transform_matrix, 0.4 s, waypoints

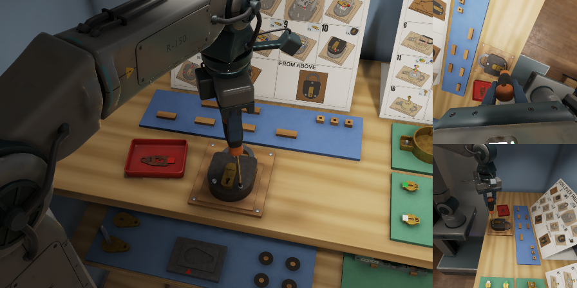R 386 -126 1063, 1 -1 -100, -89 -45 0, 31. Camera -93 -257 1584, 63 21 -75, 25 -97 -6
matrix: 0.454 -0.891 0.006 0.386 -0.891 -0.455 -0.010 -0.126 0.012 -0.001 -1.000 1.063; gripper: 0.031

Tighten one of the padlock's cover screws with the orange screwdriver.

matrix: -0.377 -0.926 0.000 0.394 -0.926 0.377 -0.005 -0.126 0.005 -0.002 -1.000 1.059; gripper: 0.023
